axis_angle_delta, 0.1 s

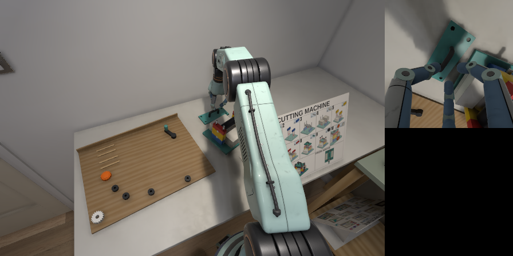R 527 -396 86, 0 0 -100, -99 13 0, 33, tips 0 -25 147, 21 12 146, -22 12 147. Base. Head -39 48. Camera 34 161 721, 52 -42 -74, -63 -78 0

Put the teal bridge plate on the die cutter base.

position: 0.2 0.3 -0.1; rotation: 0.01 -0.01 -1.00 1.6; gripper: 3.3; index: 0.0 0.0 0.0; middle: 0.0 0.0 0.0
base: 0.0 0.0 0.0
head: 0.1 0.0
